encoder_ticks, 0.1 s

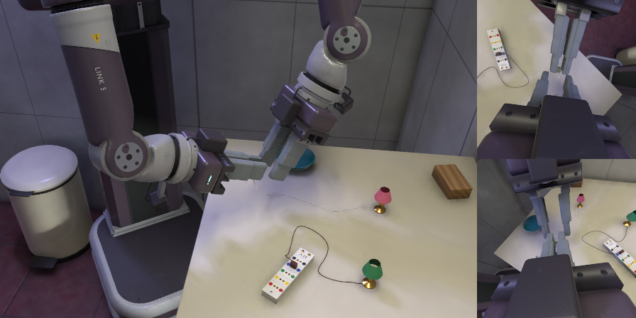R joints -4 84 1 74 -96 -65 22, 508 43 94, 0 90 -43, 100 1 1, 9. L joints 0 56 29 68 51 40 -134, 509 76 87, -1 -50 -87, -100 0 1, 31. Torso joints 813. Camera 1012 -239 551, -71 36 -61, 45 89 1
2004,3004,2058,2896,958,1309,2294,9,2047,2683,2376,2822,2631,2504,528,31,813

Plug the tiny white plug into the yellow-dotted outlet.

2003,2999,2059,2901,959,1316,2295,0,2055,2691,2352,2809,2610,2505,581,31,813
